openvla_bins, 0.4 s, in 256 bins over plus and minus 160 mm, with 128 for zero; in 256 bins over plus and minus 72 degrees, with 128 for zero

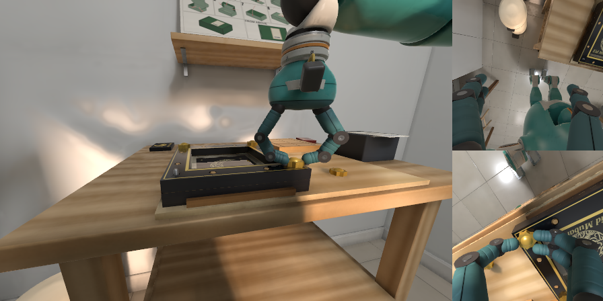R 110 22 248, 1 98 22, -97 -5 24, 19, tips 0 -21 130, 12 16 131, -12 15 131. L -278 -158 50, 0 97 22, 93 -8 36, 126, tips 0 75 145, 12 -74 147, -12 -74 147. Base. Camera 927, 0 -97 -22

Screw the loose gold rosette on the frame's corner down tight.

129 128 128 128 213 147 8 128 128 128 128 128 128 128 128 128 128 128 128 128 128 128 255 128 128 128 128 128 128 128 128 128 128 128 128
